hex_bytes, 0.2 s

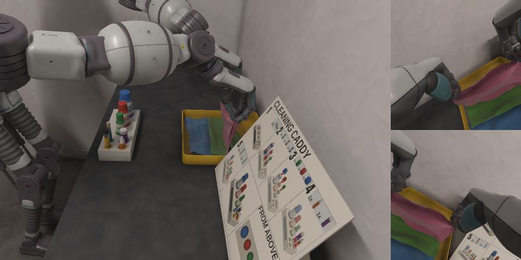R 154 450 799, 12 99 1, 99 -12 2, 0, tips 22 50 153, 32 63 155, 7 62 154. L 145 451 996, 11 99 0, -99 11 -3, 0, tips 20 -49 154, 30 -64 155, 6 -61 154. Base. Camera 611, 3 54 84, 100 -6 0

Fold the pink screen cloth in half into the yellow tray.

8047A27977B8805800FFF8008008008008008008008008007FF85F7A58407FA7F6FFF800800800800800800800800800800800800
